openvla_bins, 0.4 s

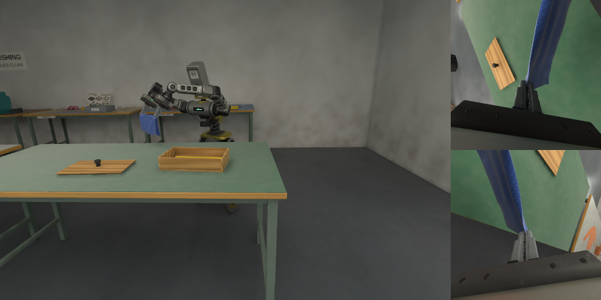R -576 -260 1692, -44 89 -15, -63 -42 -65, 2. L -435 -215 1526, -44 88 -15, 63 42 65, 2. Base. Camera 1230, -3 -96 -28

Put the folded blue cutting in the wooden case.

128 128 128 128 128 128 0 129 128 127 128 128 128 0 192 134 167
